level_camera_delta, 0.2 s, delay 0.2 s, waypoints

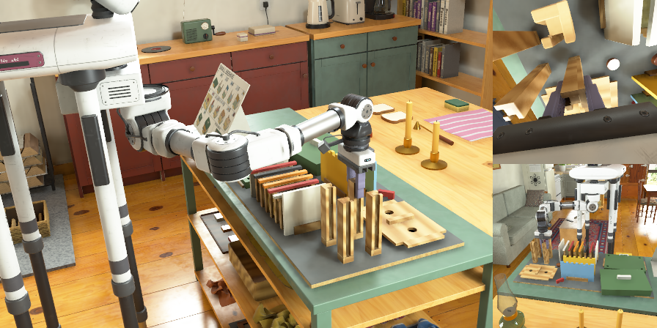R 240 657 1325, 0 100 0, -34 0 94, 30. Base. Camera 807, -3 39 92, 100 7 0

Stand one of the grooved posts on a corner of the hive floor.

R500484501500501500490 B499500500
